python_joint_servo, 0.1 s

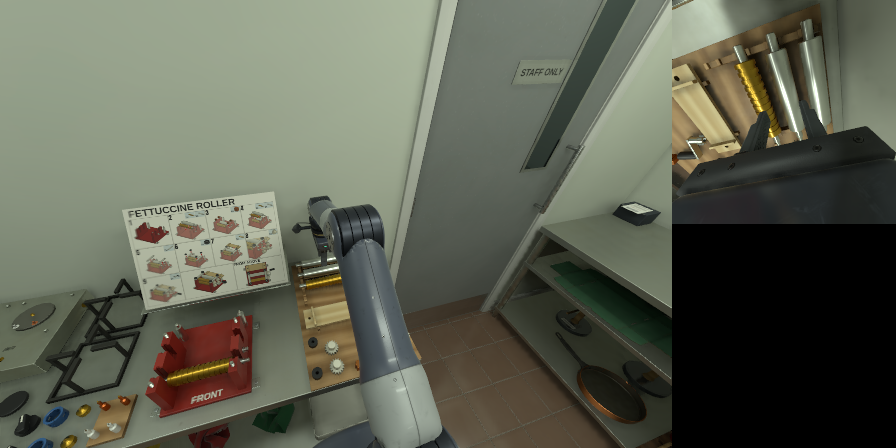R joints -1 61 47 0 72 -89, 673 16 108, -1 0 -100, 100 1 -1, 44. Torso joints 568. Base. Camera 27 131 749, 78 -20 -59, -25 -97 0
arm.servo_j([-0.025, 1.065, 0.825, 0.002, 1.261, -1.558])
arm.gripper.move(0.044)
torso.move(0.568)
base.move(0.000, 0.000, 0.000)

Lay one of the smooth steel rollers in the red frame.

arm.servo_j([-0.023, 1.114, 0.808, 0.000, 1.222, -1.559])
